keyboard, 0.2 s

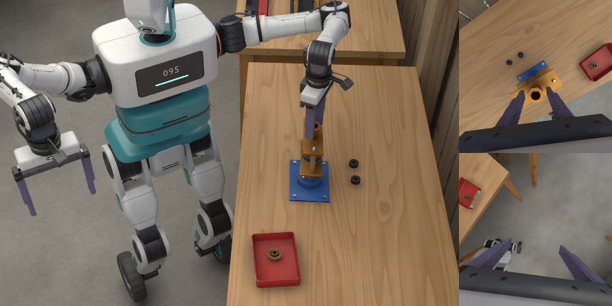R -404 1108 983, 0 100 0, -89 0 -45, 128. L 213 1257 1370, 0 100 0, -45 0 -89, 58. Camera 2301, -2 70 71, 100 2 0

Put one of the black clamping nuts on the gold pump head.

L> r15
